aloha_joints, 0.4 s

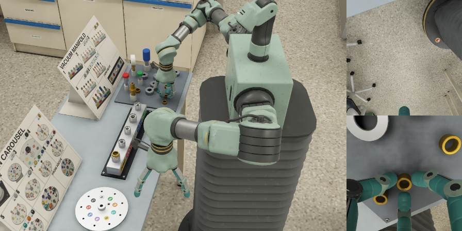R joints 56 76 -84 123 -138 85 12, 329 -378 880, 0 0 -100, -97 -25 0, 22, tips 0 -19 147, 17 9 147, -17 10 147. L joints -10 126 11 130 -84 80 -72, 326 358 1162, 0 0 -100, 0 -100 0, 142, tips 0 82 147, 71 -41 147, -71 -41 147. Torso joints 456. Base. Camera 298 1178 2190, 0 -73 -68, -100 -1 1
[-0.166, 2.199, 0.186, 2.261, -1.474, 1.392, -1.260, 1.00, 0.000, 0.082, 0.147, 0.071, -0.041, 0.147, -0.071, -0.041, 0.147, 0.969, 1.320, -1.474, 2.149, -2.404, 1.481, 0.212, 0.16, 0.000, -0.019, 0.147, 0.017, 0.009, 0.147, -0.017, 0.010, 0.147, 0.456, 0.000, 0.000, 0.000]

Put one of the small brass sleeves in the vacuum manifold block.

[-0.165, 2.199, 0.186, 2.262, -1.474, 1.392, -1.260, 1.00, 0.000, 0.082, 0.147, 0.071, -0.041, 0.147, -0.071, -0.041, 0.147, 0.958, 1.314, -1.477, 2.142, -2.411, 1.468, 0.218, 0.02, 0.000, -0.015, 0.146, 0.013, 0.007, 0.146, -0.013, 0.007, 0.146, 0.456, 0.000, 0.000, 0.000]
